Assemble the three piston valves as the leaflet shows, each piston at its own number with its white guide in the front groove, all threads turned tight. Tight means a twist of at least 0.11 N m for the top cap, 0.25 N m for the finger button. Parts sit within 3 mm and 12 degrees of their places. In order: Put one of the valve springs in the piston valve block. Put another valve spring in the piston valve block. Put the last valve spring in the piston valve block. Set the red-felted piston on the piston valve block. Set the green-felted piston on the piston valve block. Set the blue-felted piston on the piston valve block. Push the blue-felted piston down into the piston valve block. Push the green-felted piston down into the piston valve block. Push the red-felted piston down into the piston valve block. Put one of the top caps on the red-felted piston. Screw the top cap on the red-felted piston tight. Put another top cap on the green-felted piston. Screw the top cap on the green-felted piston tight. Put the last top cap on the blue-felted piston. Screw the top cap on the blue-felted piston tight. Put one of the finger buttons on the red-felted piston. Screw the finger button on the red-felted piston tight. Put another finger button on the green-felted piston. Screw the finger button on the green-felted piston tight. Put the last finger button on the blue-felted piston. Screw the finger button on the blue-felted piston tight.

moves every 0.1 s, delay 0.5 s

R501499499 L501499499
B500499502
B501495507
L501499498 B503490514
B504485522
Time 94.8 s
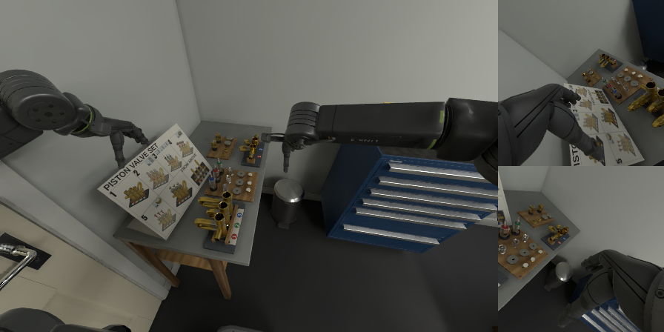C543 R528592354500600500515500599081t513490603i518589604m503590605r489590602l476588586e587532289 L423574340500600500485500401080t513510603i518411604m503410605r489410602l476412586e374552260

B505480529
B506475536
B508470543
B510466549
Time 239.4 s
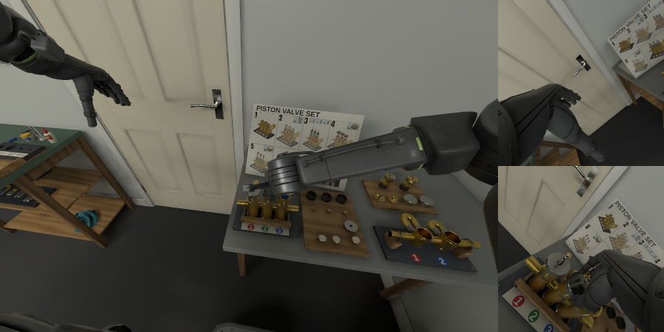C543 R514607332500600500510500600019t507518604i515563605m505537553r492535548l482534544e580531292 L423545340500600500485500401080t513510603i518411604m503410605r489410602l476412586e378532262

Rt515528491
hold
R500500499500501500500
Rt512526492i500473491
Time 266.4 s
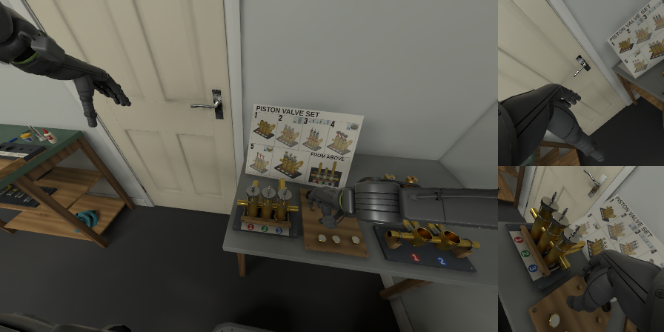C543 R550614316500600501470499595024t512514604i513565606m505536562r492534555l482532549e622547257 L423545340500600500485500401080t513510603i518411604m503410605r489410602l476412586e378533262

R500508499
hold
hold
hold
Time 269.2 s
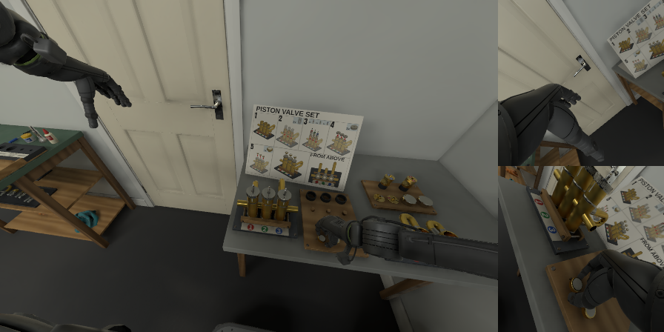C543 R557638312500600499462500592013t513520605i513556606m505536562r492534555l482532550e623560254 L423546340500600500485500401080t513510603i518411604m503410605r489410602l476412586e378533262

R500495499
R500487499t501514496i502488496m500500497l501500498
R499473500500499499500t501513497m500500497r500500498l501500498
R496460501500497500500r500500498
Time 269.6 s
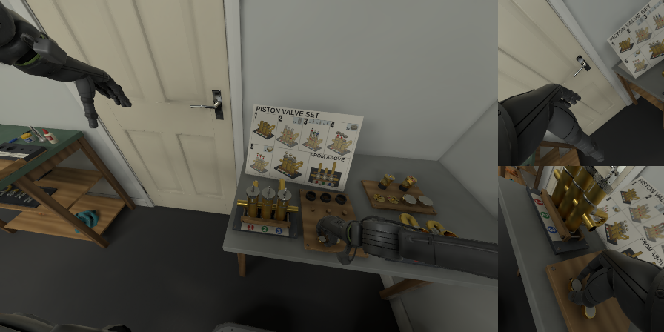C543 R557637312500600499462500592011t512521605i513553606m505536562r492534555l482533550e623560254 L423546340500600500485500401080t513510603i518411604m503410605r489410602l476412586e378533262

R490449503500495500500m500500497r500500498l500500498e501473498
R483443506500492500500e497469505
R475442509500490500500m500500498r500500498l500500498e492467514
R468444512500489500500m500500498r500500498e487467522
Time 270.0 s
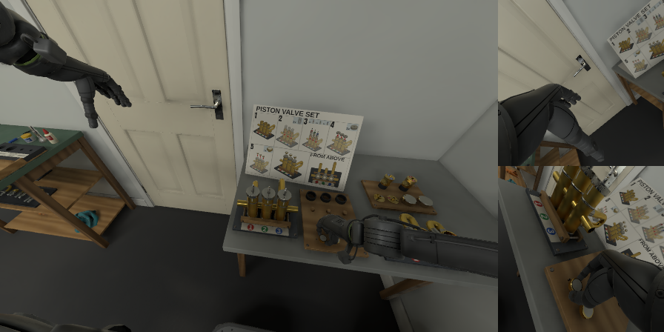C543 R557634312500600499462501592010t513522604i513553605m505537558r492534552l483533547e624559253 L423546340500600500485500401080t513510603i518411604m503410605r489410602l476412586e378533262

R462448515500489500500e482468529
R457453517500489500500e475468535
R452458518500489500500m500501499r500501499l500501499e470470538
R449463520501489500500e466472539
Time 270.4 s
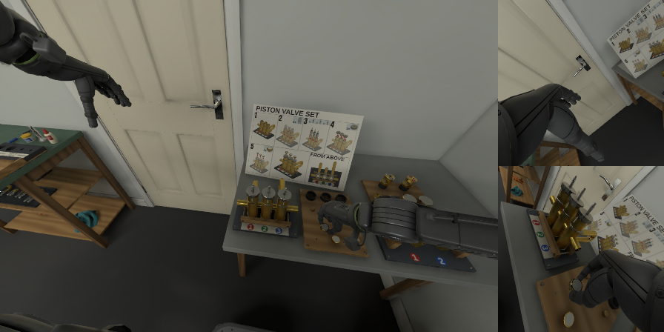C543 R552616314500600500455500589010t513522604i513553605m505537555r492534550l482533545e623549254 L423545340500600500485500401080t513510603i518411604m503410605r489410602l476412586e378532262

R447468521501489501500e462477539
R445472522501489501500e459481539
R444478521500489501500t502513497r500501499l500501499e457486538
R445483521500489501500e456491536
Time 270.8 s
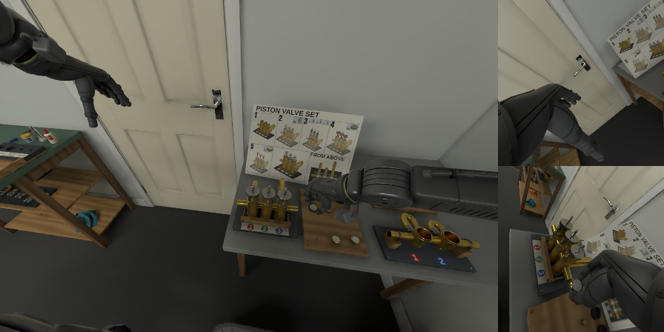C543 R539599319501600499444501583010t513522604i513553605m505537554r492534549l482533544e616538264 L423545340500600500485500401080t513510603i518411604m503410605r489410602l476412586e378533262

R449490519500489501500
R457497517501489501500
R469505512501490501500
R482513507501492501500
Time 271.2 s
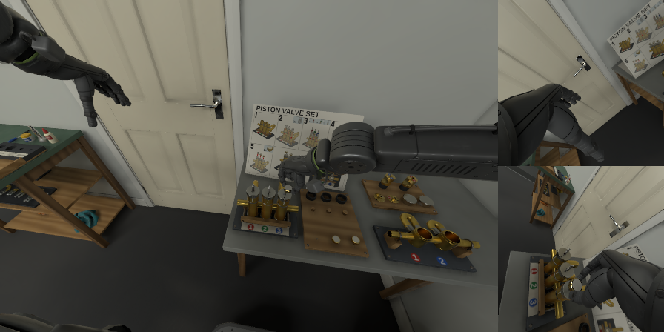C543 R520590327501600500433501575011t513522604i513553605m505538553r492535548l482534543e602530277 L423545340500600500485500401080t513510603i518411604m503410605r489410602l476412586e378533262

R493517503501494501500
R498518500
R500513499
R501508499
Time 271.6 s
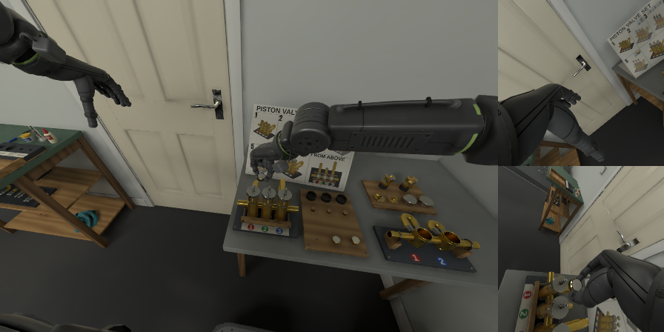C543 R505588333501600499424501565011t513522604i513553605m505538553r492535547l482535543e590530287 L423545340500600500485500401080t513510603i518411604m503410605r489410602l476412586e378533262

hold
hold
hold
hold
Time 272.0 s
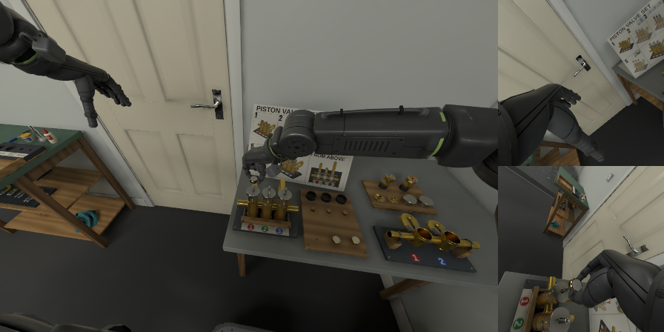C543 R502593334500600500421500561011t513522604i513553605m505538553r492535547l482535543e588534289 L423545340500600500485500401080t513510603i518411604m503410605r489410602l476412586e378533262

hold
hold
R502499498
hold
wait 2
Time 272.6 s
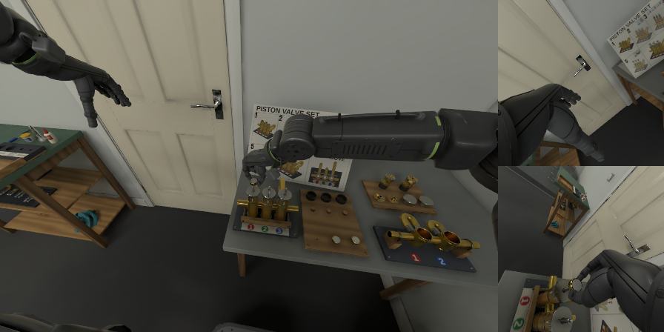C543 R503594334500600500421500561011t513522605i513553605m505538553r492535547l482535543e588535290 L423545340500600500485500401080t513510603i518411604m503410605r489410602l476412586e378533262

hold
R500500500t500513497r499501500
R499501501
R499503501
R499504500
R500504499
R501503499
